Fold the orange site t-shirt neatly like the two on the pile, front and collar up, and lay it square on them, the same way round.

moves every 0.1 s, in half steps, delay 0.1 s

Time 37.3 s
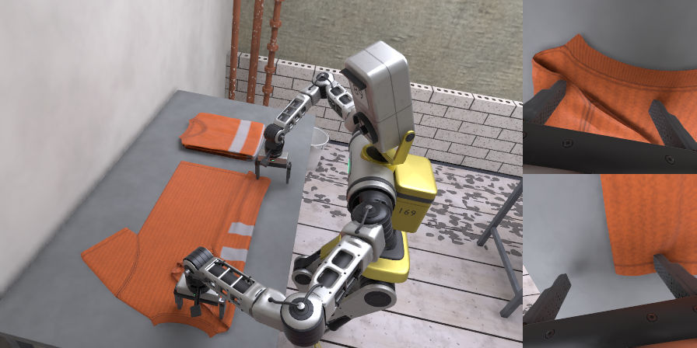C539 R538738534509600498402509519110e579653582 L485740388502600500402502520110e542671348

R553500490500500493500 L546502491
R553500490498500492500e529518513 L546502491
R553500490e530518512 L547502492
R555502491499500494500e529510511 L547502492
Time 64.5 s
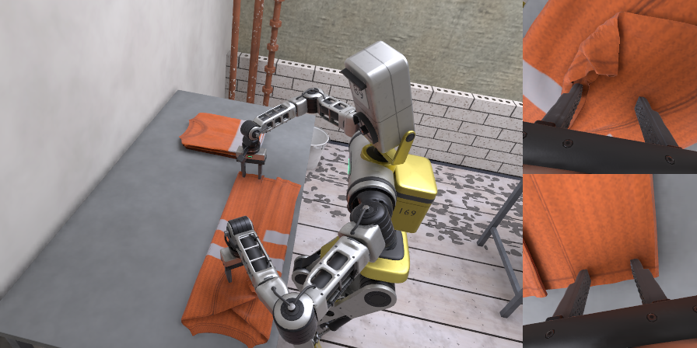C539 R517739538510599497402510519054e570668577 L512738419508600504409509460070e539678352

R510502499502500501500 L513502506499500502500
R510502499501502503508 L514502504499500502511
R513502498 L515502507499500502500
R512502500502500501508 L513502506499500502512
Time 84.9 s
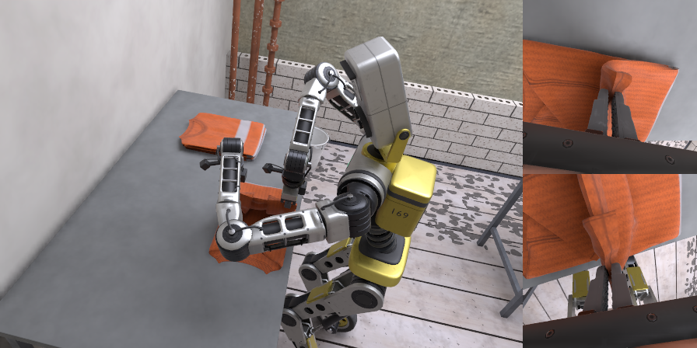C539 R545709470505598521519479596007e561618518 L499709480504598520519480596007e504675400

R492536463489500503500 L492538463490500501500
R495522478 L495524478494500501500
R500508493 L498508492
hold
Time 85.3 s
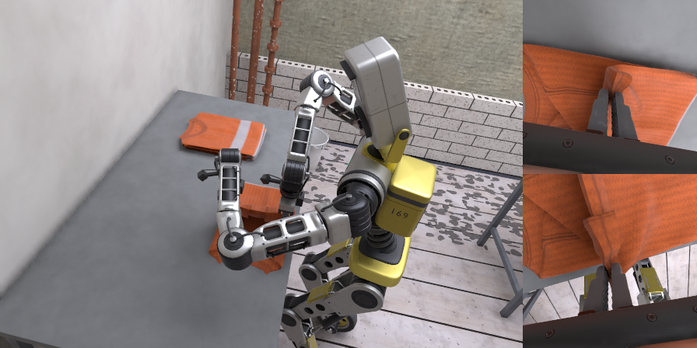C539 R544716463503599514520485597007e558623514 L497716473503599514519486597007e506677395

R500500500
hold
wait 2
R497512486494500501500e492518502 L498512487496500500500
R495524474492500502500e482538503 L495524474492500502500
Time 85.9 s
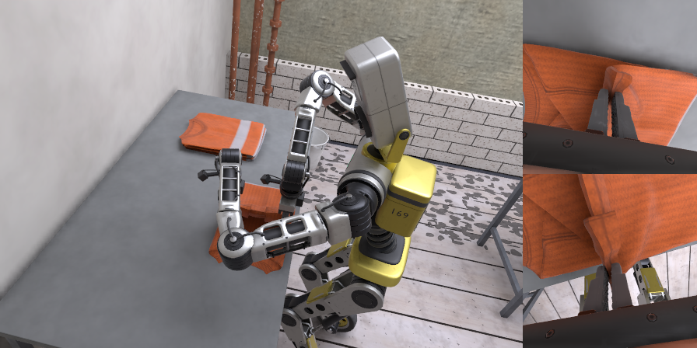C539 R544716463503599514520486597007e558623514 L497716472503599514519486597007e506677395

R494528468492500502500e478548501 L492530467492500502500
R494528468492500502500e480548502 L494526468492500502500
R496526469492500502500e481550500 L494526471492500502500
R494524471492500502500e484548499 L494526471493500500500
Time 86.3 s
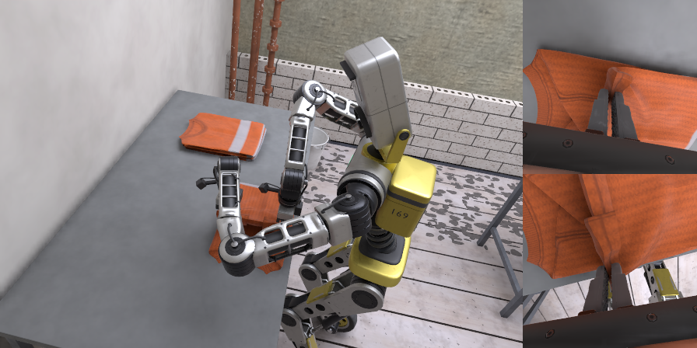C539 R543722457502600508520491598007e553632514 L496722466501600508519492598007e507678391

R493524472e487548499 L495524474494500501500
R494524475494500501500e488548497 L495522474494500501500
R496522476494500501500e491538495 L494522475494500501500
R496520476494500501500e494534491 L496522476494500501500
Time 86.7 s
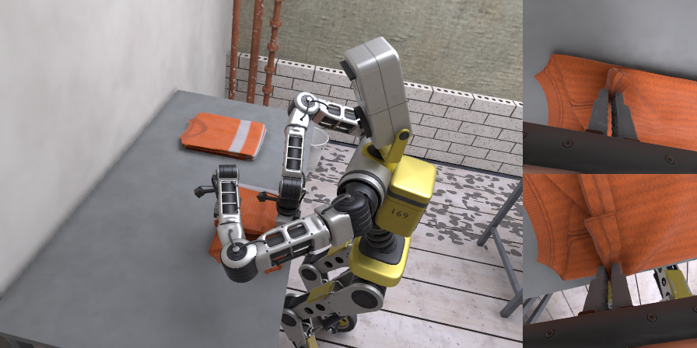C539 R541728451501600503520496598007e550642514 L495728460501600503520497598007e508679388

R496520476494500501500e495534497 L496520476494500501500
R496518479e496530495 L495516481
R498512487497500501500e498518496 L497510489
hold
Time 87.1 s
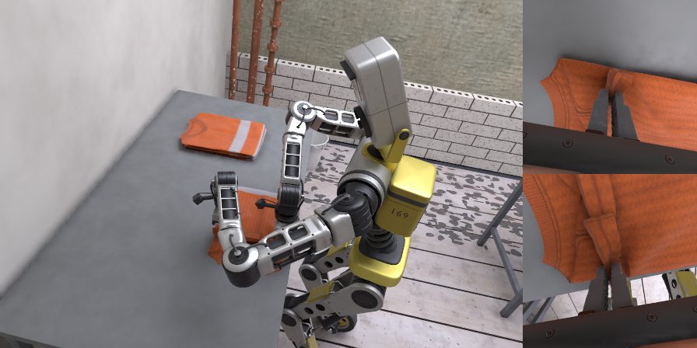C539 R541732446500600500520499598007e549650513 L494732456500600500520500598007e510680385

hold
hold
hold
R498500499500500500513 L499500497498500499513
R499498497500500500529e499512502 L499500497498500499529
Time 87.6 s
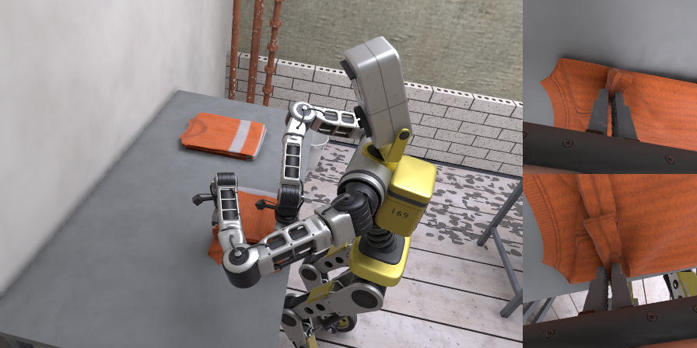C539 R541732446500600500520500598007e549650512 L494732455500600500520500598007e510680385

R501492498e499510509 L500494500500500500500
R501486506 L501484506
R503470518 L504468517
R506458529500500500477 L506458532500500500477
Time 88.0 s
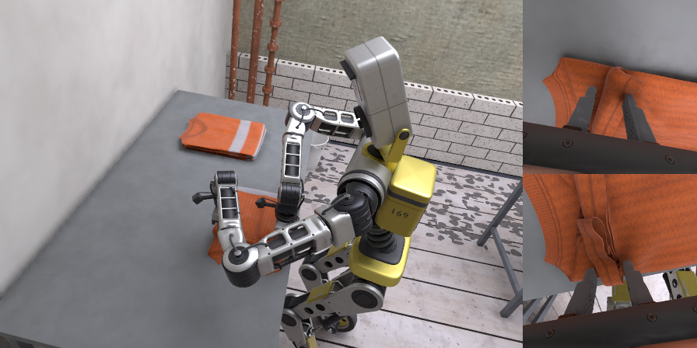C539 R541730446500600500520500598036e549651514 L494730455500600500520500598036e510679385

R509468543 L508468545
R510484548 L510484548
R507496535 L506496532
L502498513
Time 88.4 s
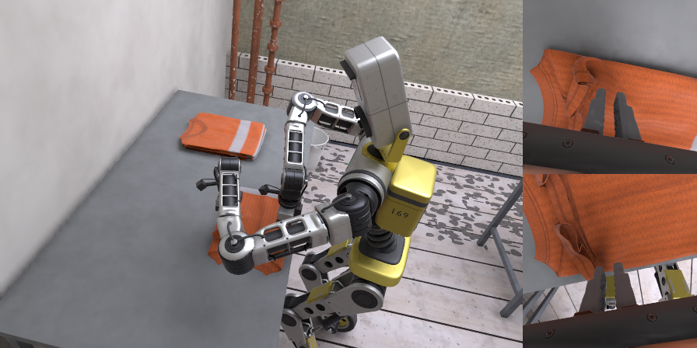C539 R542724455500600500520500598013e550647522 L496724465500600500520500598013e506678393

L500500500
hold
hold
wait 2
R498508503487500502500 L499508502489500503500
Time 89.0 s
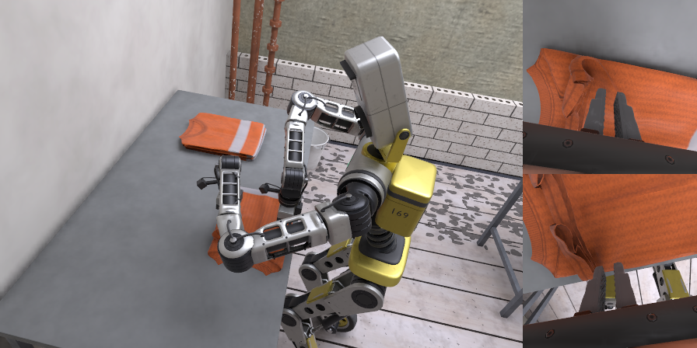C539 R543724456500600500520500598013e550646524 L496724465500600500520500598013e506678394

R497514505476500504500 L500514504475500506500
R496516507471500506500 L502516508470500507500e484486556
R497516505470500507500 L503516507471500506500e484476556
R497516505470500507500 L501516503471500506500e487474555
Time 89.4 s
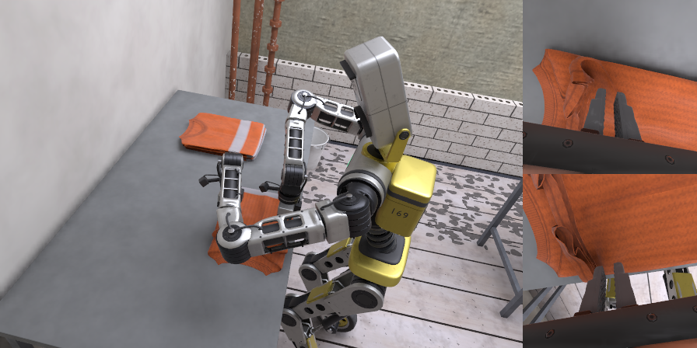C539 R542726457497599486520514597013e552649532 L496726466497599486519514597013e504677402

R499518506474500505500 L501518503472500504500e492478556
R498530503482500503500 L501530503482500503500e496484537
R500542500 L500542500e498492518
R500536500 L500536500e500500504
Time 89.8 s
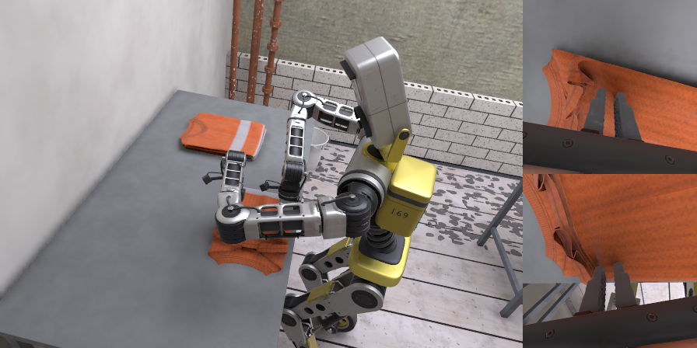C539 R542731458493595468519533593013e555656543 L496731467494594468519533593013e502673412

R500522500 L500520500
R500512500 L502512501
R501512498503500499510 L500512500503500499510
R499508494511500497500 L499510494510500499500
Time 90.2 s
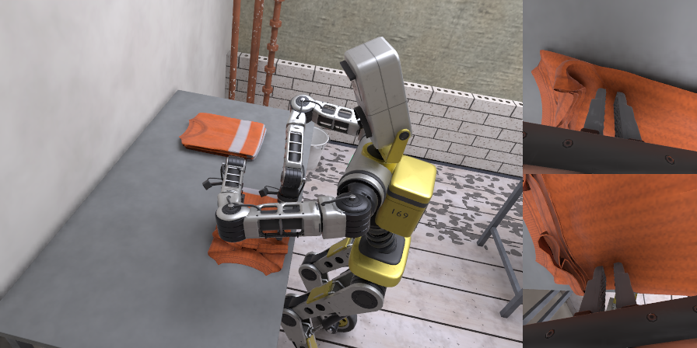C539 R542736458493594468519533592013e555659542 L496736467494594467519533593013e502673413

R498504492519500495516 L499506490518500497513
R497506489521500496500 L498506487521500496500
R496506491517500496510 L497506489517500496511
R497504489514500497500 L497504486512500496500
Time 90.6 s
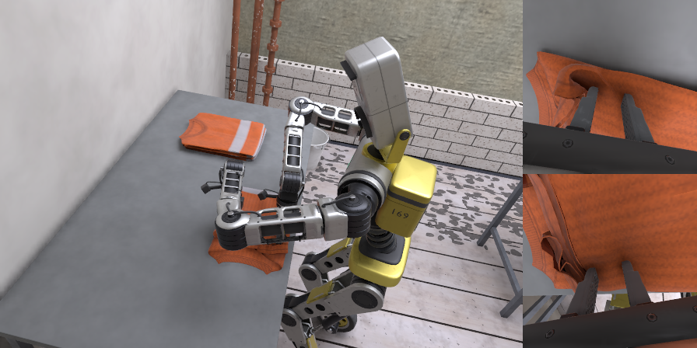C539 R541737456495597476519524595033e552658535 L496737465495597476519524595032e503674406

R499504490511500497510 L498506487509500496510
R498502487508500498500 L497506486508500498500
R497504489506500499510 L498504487506500499510
R497504489506500499500 L497504486504500500500
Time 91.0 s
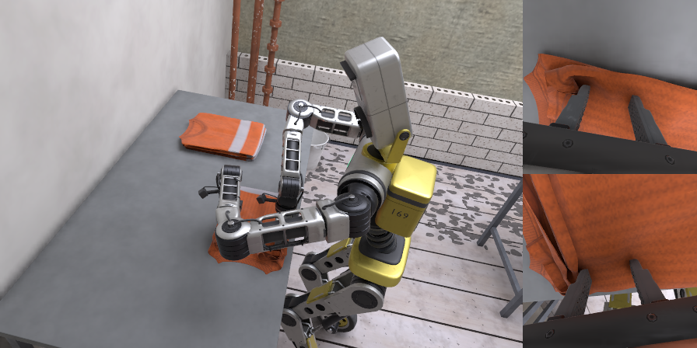C539 R541737454497599486520514597052e550657528 L496737463497599486519514597052e504674399

R497504489503500499510 L497504486503500499510
R497502486503500499500 L497504486503500499500
R497504489503500499510 L498504487503500499509
R498502487503500499500 L497504486
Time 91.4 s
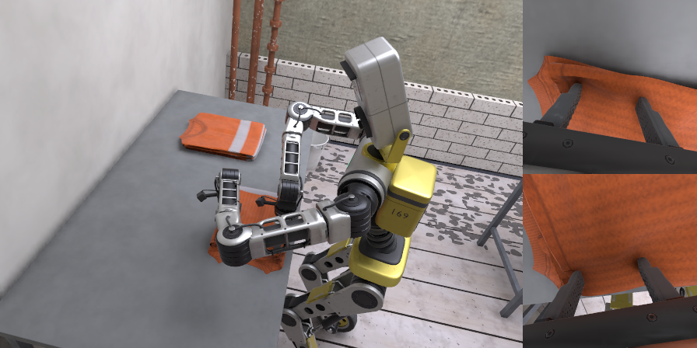C539 R540737451498599490520511597071e549657524 L495737461498599490519510598072e505674395

R497502489503500499509 L497504486501500498510
R497502489 L497504486
R497504489501500498510 L498504485500500500510
R498502487 L498504487500500500500
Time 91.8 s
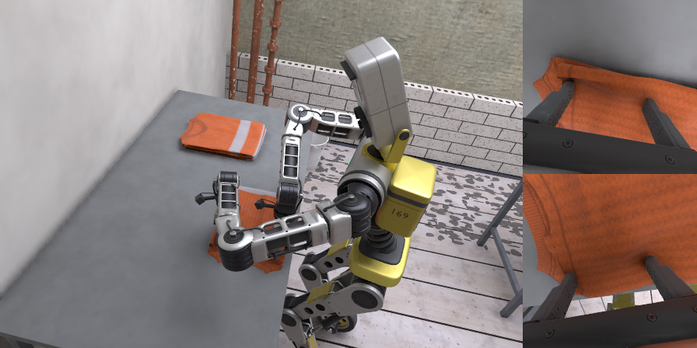C539 R540737449498600492520508598090e549657520 L494737459498600492519508598091e506673392

R498502487500500500510 L498504487500500500510
R498502487500500500500 L498504485500500500500
R497502489 L498504487
R498502492500500500500 L499504490
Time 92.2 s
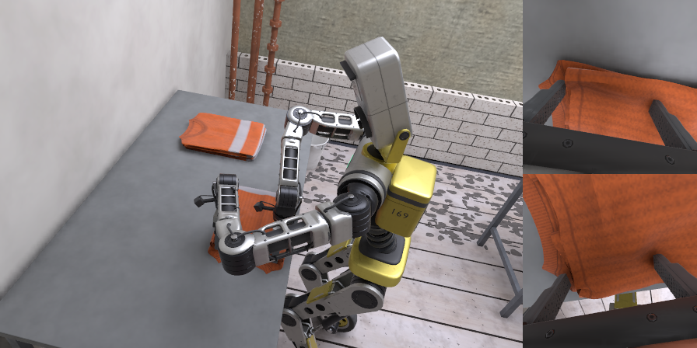C539 R539737447499600493520507598110e549657517 L494737456498600494520507598110e506673389

L499504494498500499500
hold
hold
hold
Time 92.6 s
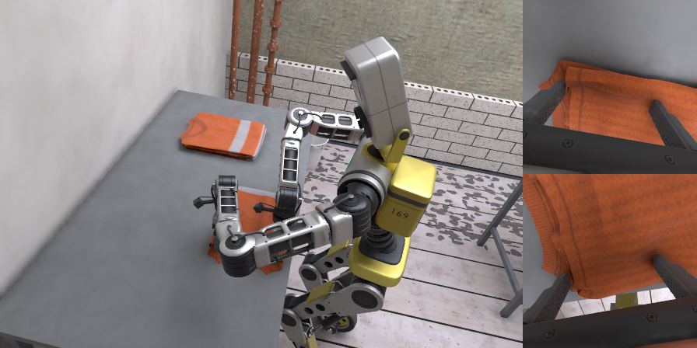C539 R539737446499600494520506598110e549658516 L494737455499600494520506598110e507673388

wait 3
R499482497 L499484497
R499464497 L499464497
R500454500 L499452497
R501452503498500499478 L501450503499500502478
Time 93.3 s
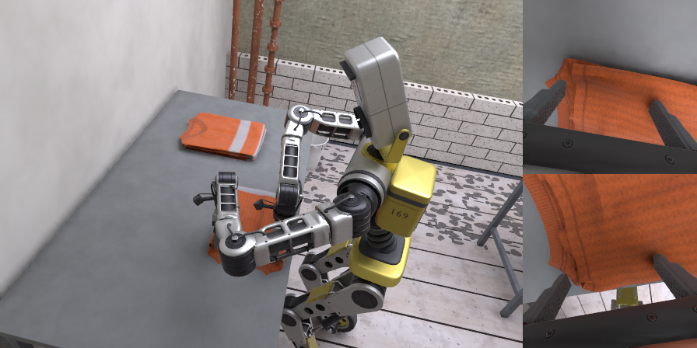C539 R539732445499600494520506598110e549656517 L494732455499600494520506598110e507672387

R503444514494500501500 L503444514494500501500
R508436526489500503460 L505436526490500501474
R511430532487500502479 L505432534487500502500e480464551
R511430532487500502475 L507430535486500503478e482460557
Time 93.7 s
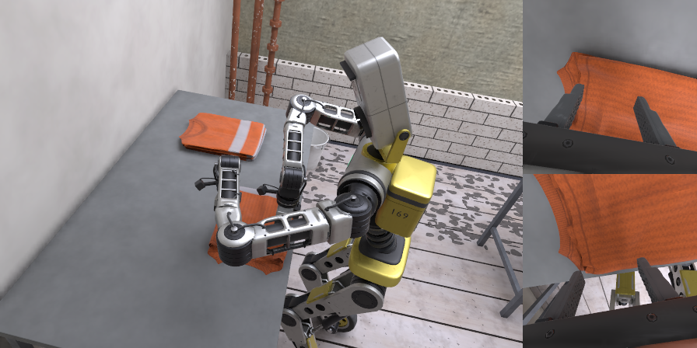C539 R540722448498599490519511598070e550649524 L494721457498599490520510598067e505667391

R509432531489500503500 L506430532486500503500e484448556
R507436530489500503500 L507436530487500502500
R505460519493500500500 L505460519e496454533
Re505492510 Le500474512
